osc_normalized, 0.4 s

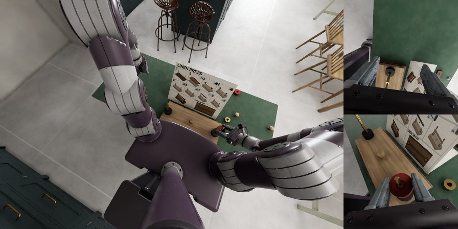R 281 -167 165, 30 68 -67, 91 -41 -1, 47. L 306 383 309, 0 0 -100, 100 1 0, 92. Base. Camera -9 25 856, 32 16 -93, 45 -89 0

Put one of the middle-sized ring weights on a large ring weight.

[0.001, -0.001, -0.062, 0.000, 0.000, 0.000, 0.21, 0.000, 0.000, 0.000, 0.000, 0.000, 0.000, -0.96, 0.000, 0.000, 0.000]
